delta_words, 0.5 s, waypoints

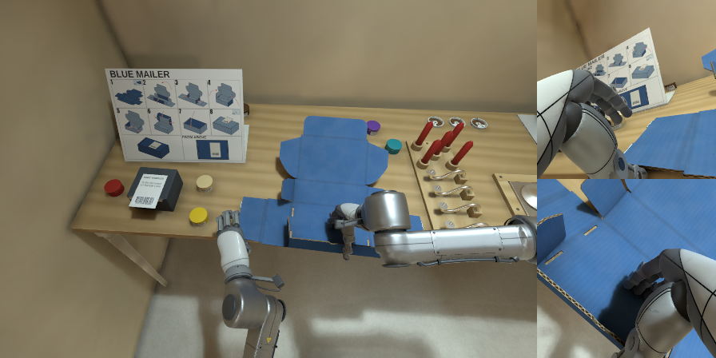R 182 707 313, -11 95 -30, -8 29 95, 95, tips 10 -4 134, 25 106 135, 7 107 135, -11 107 131. L -89 709 345, -1 71 71, 36 66 -66, 65, tips 12 -10 134, 25 -91 135, 7 -91 135, -11 -91 131. Base. Camera 743, -1 81 59, 100 1 0

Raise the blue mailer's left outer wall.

R right 1 down 16 near 5 tipnear 3 close 1t501503501i500500500m499506503r499500500 L right 23 up 45 away 16 tipnear 10 cw 2 tipright 19 close 1t500498500i500500500m500500500r500500500 B500500500
